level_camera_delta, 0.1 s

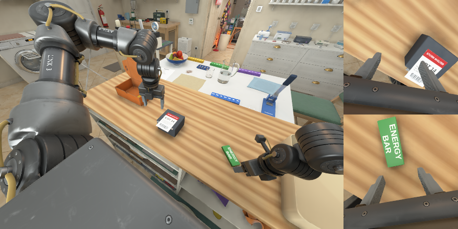R 306 502 173, -5 97 25, 98 0 21, 70. L -94 400 455, -2 100 7, 98 4 -21, 80. Base. Head 34 46. Camera 545, 0 72 69, 100 0 0

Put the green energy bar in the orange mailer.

R492500523500502500500 L500500500 B500500500
